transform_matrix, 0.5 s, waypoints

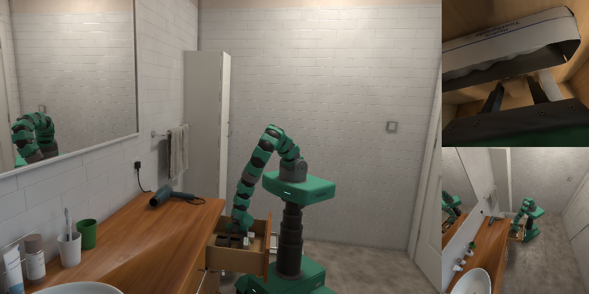R 565 136 26, 45 40 -80, -66 75 0, 50. Camera 1345 1153 799, -55 -81 -20, -83 55 3
matrix: -0.606 -0.657 0.449 0.565 -0.524 0.754 0.396 0.136 -0.599 0.005 -0.801 0.026; gripper: 0.050

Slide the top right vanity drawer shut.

matrix: -0.605 -0.663 0.441 0.566 -0.533 0.748 0.394 0.138 -0.592 0.003 -0.806 0.049
